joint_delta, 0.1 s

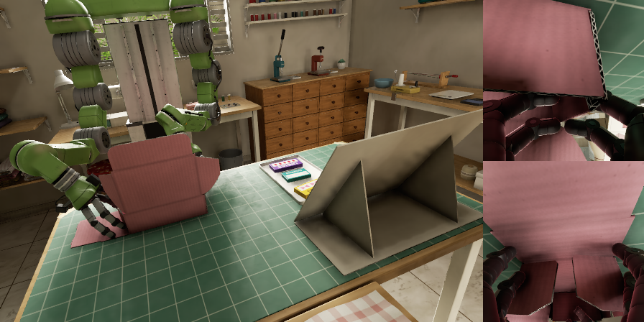R joints 9 0 28 81 163 141 -49, 491 -121 24, 3 57 -82, -100 5 0, 111, tips 17 -63 148, 18 64 146, -18 83 144, -18 -58 149. L joints -30 -33 41 102 121 90 106, 485 112 57, 70 19 -69, -25 97 1, 11, tips 19 15 130, 18 -12 128, -18 -10 130, -18 9 129. Torso joints 737. Base. Camera 1206 87 453, -89 19 -41, 25 96 -9

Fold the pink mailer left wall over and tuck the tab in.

R500499493501510486511502t504491494i500494500m500498501r500501500 L501508489485505495512489t500491495i500510495m500516491r500486492 T499 B500500500
